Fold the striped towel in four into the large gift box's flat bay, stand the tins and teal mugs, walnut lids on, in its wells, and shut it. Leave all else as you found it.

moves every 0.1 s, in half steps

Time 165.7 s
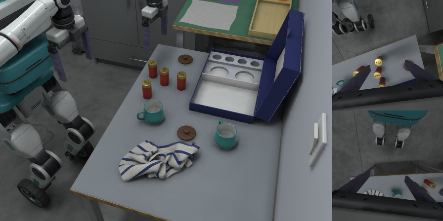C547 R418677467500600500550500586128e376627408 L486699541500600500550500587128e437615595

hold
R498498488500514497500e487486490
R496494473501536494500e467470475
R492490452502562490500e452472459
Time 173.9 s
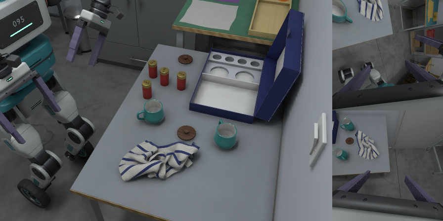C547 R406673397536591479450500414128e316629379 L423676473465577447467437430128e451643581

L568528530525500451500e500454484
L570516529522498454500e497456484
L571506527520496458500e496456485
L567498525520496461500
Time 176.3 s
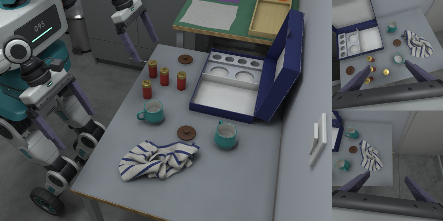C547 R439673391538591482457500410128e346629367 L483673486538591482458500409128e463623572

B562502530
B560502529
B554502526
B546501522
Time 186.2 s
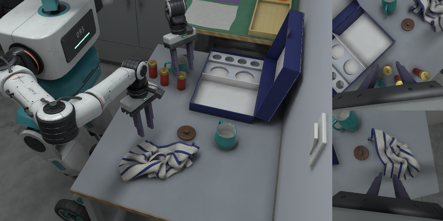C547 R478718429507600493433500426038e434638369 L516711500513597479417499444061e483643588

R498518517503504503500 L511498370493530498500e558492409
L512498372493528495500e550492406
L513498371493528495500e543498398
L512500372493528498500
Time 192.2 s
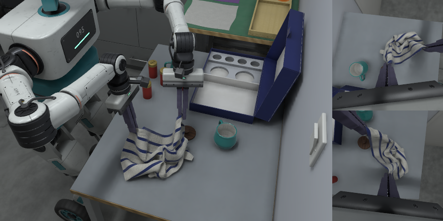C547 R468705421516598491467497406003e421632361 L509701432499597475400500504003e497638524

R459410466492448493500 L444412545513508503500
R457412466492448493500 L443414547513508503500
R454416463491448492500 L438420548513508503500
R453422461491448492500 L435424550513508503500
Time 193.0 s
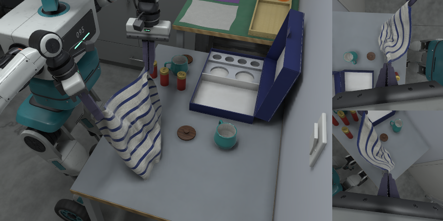C547 R446671403534594500545484412003e378635350 L481668455496600492401498515003e493618533

R436452449492444493500 L421458561513508503500
R434458448492446493500 L421460561513508503500
R433460449492446493500 L420462560513508503500e483464517
R435464452492450493500 L426466558513506503500
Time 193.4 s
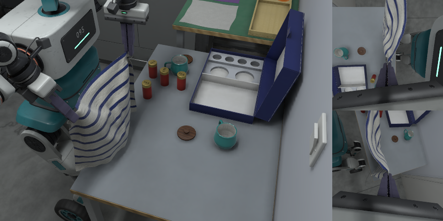C547 R432661393538592509575475439003e358647353 L464659468496600501402496520003e489611537

R450472461495460494500 L440474546510506502500
R467480472495472497500 L458482531505504503500
R485490484497486500500 L480490516504502505500
R495498494
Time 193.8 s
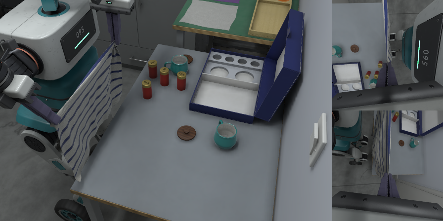C547 R424657387539591515586470458003e352651355 L454655475495600505403494523003e487607538

hold
L501502502502500499500
hold
hold
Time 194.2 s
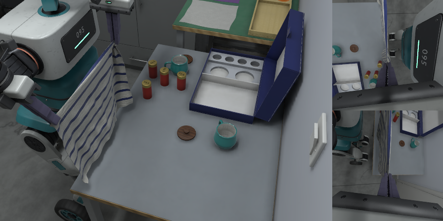C547 R424657387539591515586470458003e352651355 L454655475495600505403494523003e487607538

hold
hold
hold
hold
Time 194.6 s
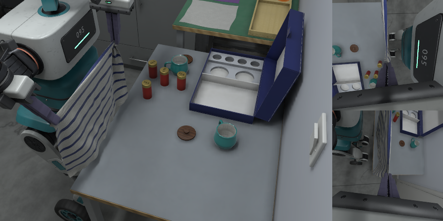C547 R424657387539591515586471458003e352651355 L454655475495600505403494523003e487607538

hold
hold
hold
hold
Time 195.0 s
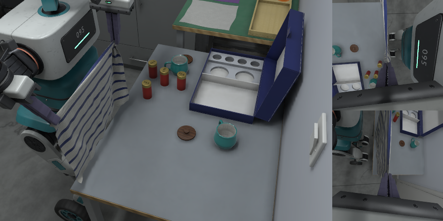C547 R424657387539591515586471458003e352651355 L454655475495600505403494523003e487607538

hold
hold
hold
hold
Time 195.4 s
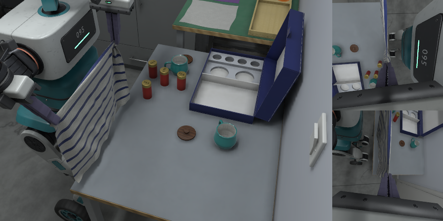C547 R424657387539591515586471458003e352651355 L454655475495600505403494523003e487607538

hold
hold
hold
hold
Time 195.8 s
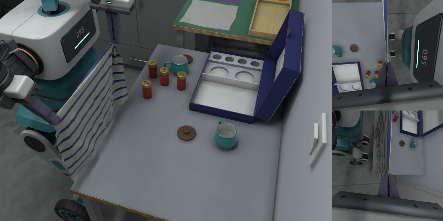C547 R424657387539591515586471458003e352651355 L454655475495600505403494523003e487607538

hold
hold
hold
hold
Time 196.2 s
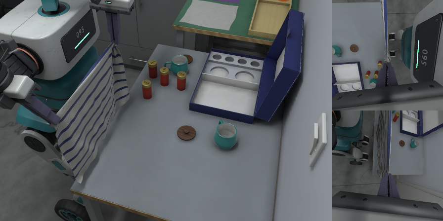C547 R424657387539591515586471458003e352651355 L454655475495600505403494523003e487607538

hold
hold
hold
hold
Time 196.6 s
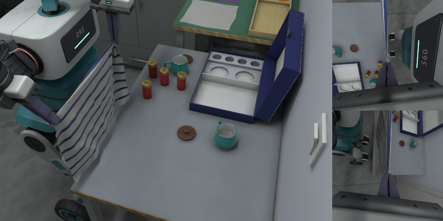C547 R424657387539591515586471458003e352651355 L454655475495600505403494523003e487607538

hold
hold
hold
hold
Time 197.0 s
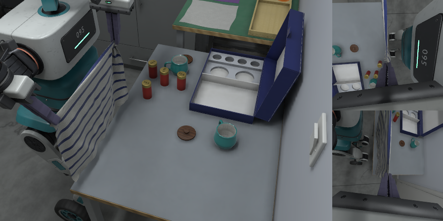C547 R424657387539591515586471458003e352651355 L454655475495600505403494523003e487607538

hold
hold
hold
hold
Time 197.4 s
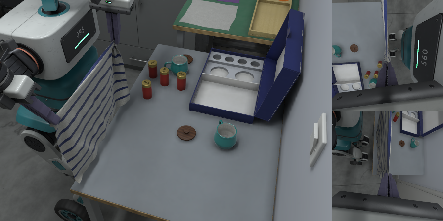C547 R424657387539591515586471458003e352651355 L454655475495600505403494523003e487607538

hold
R508516494502502506500 L510518500
R518534488503502510500 L520534496500500497500
R535544482503502510500 L541544490498500488500
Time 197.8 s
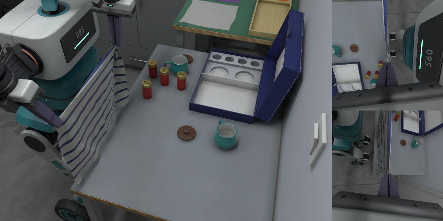C547 R425660386535592517587474458003e352651355 L456658475496600505403494523003e488608538

R548548479 L557546485495500478500
R559546475497502500500 L569546480492502471500
R567542471492504496500 L575542478491502466500
R571542470491504495500 L576540477492500471500e502504506
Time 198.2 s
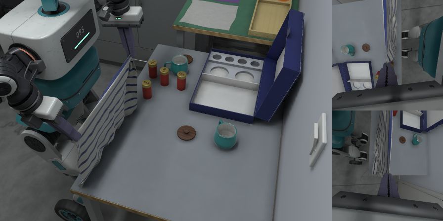C547 R437670382534593516587475458003e354649354 L469668470515599499404515523003e490611539

R573542469491504495500 L575540478493500475500
R573540469492504496500 L573540479495500481500
R571540470492504496500 L573542479498500488500
R571544470492504496500 L572542480498500494500
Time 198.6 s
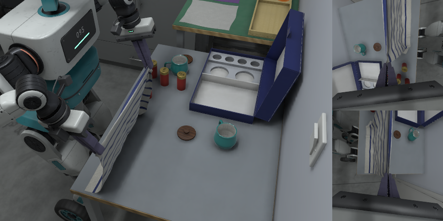C547 R453678377537592510586470459003e361647352 L484676465528596495407528523003e491614539

R571544470493504498500 L570542482
R570546472494504499500e548486492 L570544482500500497500
R567548471494504499500e547484495 L567546481
R564550471494504499500 L566550483
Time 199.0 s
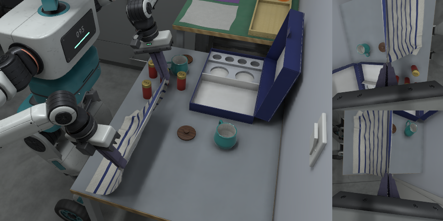C547 R468688372538592507586468459003e371644350 L498685461529596495407529523003e494621538

R561554471494502502500 L564552484
R560558472 L563552485
R558556473497504503500 L558552486
R546546478 L548544489
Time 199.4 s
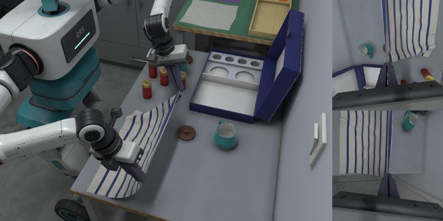C547 R481699367536593505586469459003e383643349 L511696456529596494407529523003e497628535

R533536481496502501500 L536534494
R517522486 L522518498
hold
hold
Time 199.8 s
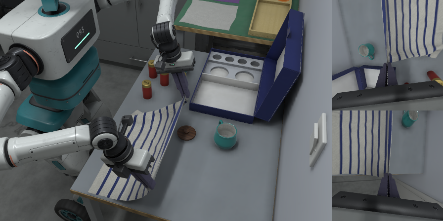C547 R485703365536593504586469460003e387643349 L515700455529596494407529523003e497631534

hold
hold
hold
hold
R507504484 L513502494
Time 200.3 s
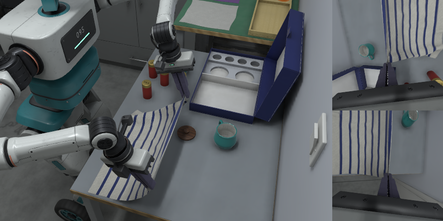C547 R486703365536593504586469460003e387643349 L515700455529596494407530523003e497631534

R516504472 L522504482
R519504464 L527504476
R521504462 L527502476
R519502466 L525502477
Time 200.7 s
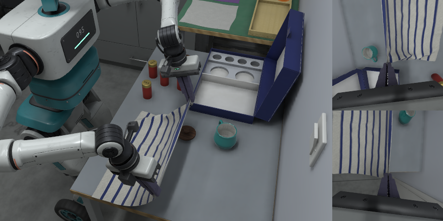C547 R490703359536593504586469460003e391643350 L520700449529596494407529523003e497632528

R516502469 L523504481
R510504477 L515504490
hold
hold
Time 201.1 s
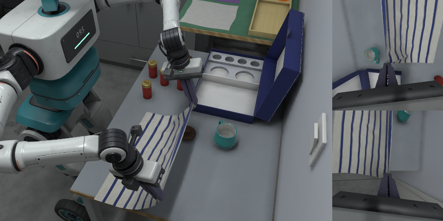C547 R492703357536593505586469460003e393643350 L521700446529596494407530523003e496633525

hold
L507502505
hold
hold
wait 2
